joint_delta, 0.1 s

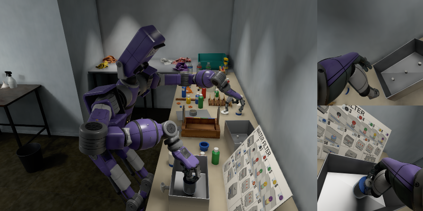R joints 130 67 -113 124 51 -70 83, 496 -269 146, 0 0 -100, 96 -29 0, 22, tips 15 29 124, 23 65 125, 6 66 125, -10 43 56. L joints 93 56 -56 96 49 -83 53, 599 327 192, 0 0 -100, -93 -36 0, 64, tips 15 -7 124, 24 -86 125, 6 -86 125, -10 -40 66. Torso joints 431. Base. Camera 689 -963 818, -38 82 -43, 92 40 -4

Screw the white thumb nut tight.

R487401521468539301784485t502518494i499491497m499490496r500500500 L505501502502502496499501t500500500i500500500m500500500r500500500 T497 B500500500
